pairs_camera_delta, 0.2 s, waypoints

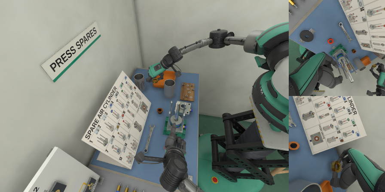R 64 -95 861, 1 40 92, -97 24 -10, 18, tips 17 23 107, 17 67 108, 7 45 63, -11 43 56, -22 42 51. L 119 137 563, 26 -70 66, -8 -70 -71, 16, tips 15 -25 124, 15 -69 126, 7 -44 74, -10 -40 66, -21 -39 59. Base. Camera 729, -10 -67 -74

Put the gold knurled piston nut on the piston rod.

R: position x=+14 y=+18 z=-40 rotation rx=+0.2 ry=+1.9 rz=+1.2 grip=-15 thumb thumb_x=+0 thumb_y=+5 thumb_z=-2 index index_x=+2 index_y=-10 index_z=-4 middle middle_x=+0 middle_y=+0 middle_z=+0 ring ring_x=+0 ring_y=+0 ring_z=+0 little little_x=+1 little_y=+0 little_z=+0 | L: position x=+14 y=-32 z=+24 rotation rx=+0.0 ry=+0.0 rz=-0.1 grip=-1 thumb thumb_x=+0 thumb_y=+0 thumb_z=+0 index index_x=-1 index_y=+0 index_z=+0 middle middle_x=+0 middle_y=+0 middle_z=+0 ring ring_x=+0 ring_y=+0 ring_z=+0 little little_x=+0 little_y=+0 little_z=+0 | base forward=+0 left=+0 turn_left=+0.0
